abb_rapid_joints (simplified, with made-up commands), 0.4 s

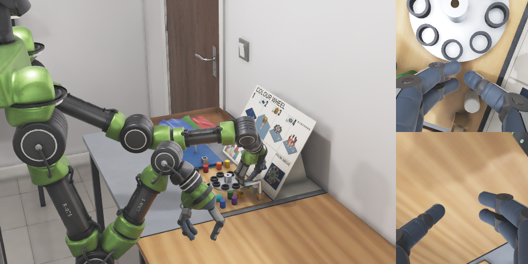R joints 12 8 142 -17 -108 -162, 446 -325 142, 9 1 -100, -77 64 -7, 40, tips 0 -29 145, 12 27 146, -12 28 147. L joints -21 55 41 -30 -74 -149, 750 48 45, -14 23 -96, 97 23 -9, 3, tips 0 11 146, 12 -10 147, -12 -10 146. Torso joints 507. Base. Camera 15 -1468 972, 32 86 -40, 93 -36 -2
T_ROB_R: MoveAbsJ [11.6,8.2,141.9,-17.4,-107.8,-162.4], v10, fine, tool0;
T_ROB_R: g_MoveTo 39.5;
T_ROB_R: Set_thumb [0.0,-29.1,145.4];
T_ROB_R: Set_index [11.5,27.5,146.5];
T_ROB_R: Set_middle [-11.5,27.6,146.8];
T_ROB_L: MoveAbsJ [-20.8,55.4,41.0,-30.3,-74.0,-149.3], v10, fine, tool0;
T_ROB_L: g_MoveTo 3.4;
T_ROB_L: Set_thumb [0.0,10.7,145.7];
T_ROB_L: Set_index [11.5,-9.9,146.9];
T_ROB_L: Set_middle [-11.5,-9.7,146.5];
Set_torso [507.3];
Set_base [0.0,0.0,0.0];

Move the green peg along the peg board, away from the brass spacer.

T_ROB_R: Set_thumb [0.0,-28.8,145.4];
T_ROB_R: Set_index [11.5,26.9,146.4];
T_ROB_R: Set_middle [-11.5,27.1,146.7];
T_ROB_L: MoveAbsJ [-20.8,49.3,56.9,-28.4,-80.2,-149.4], v200, fine, tool0;
T_ROB_L: g_MoveTo 9.7;
T_ROB_L: Set_thumb [0.0,13.9,145.7];
T_ROB_L: Set_index [11.5,-13.0,146.9];
T_ROB_L: Set_middle [-11.5,-13.0,146.5];
Set_base [0.0,0.1,0.0];
